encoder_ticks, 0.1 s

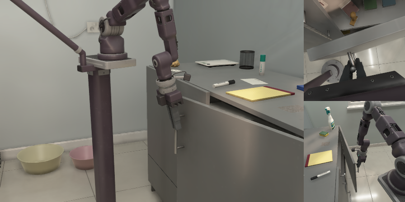R joints 5 62 16 118 11 -3 -85, 454 60 760, 6 24 -97, 97 -23 0, 12. Camera 1317 -717 1168, -77 59 -26, 61 79 -1
2100,2756,2231,3391,2174,2011,1078,12

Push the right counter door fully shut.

2009,2758,2236,3363,2235,1999,1146,0
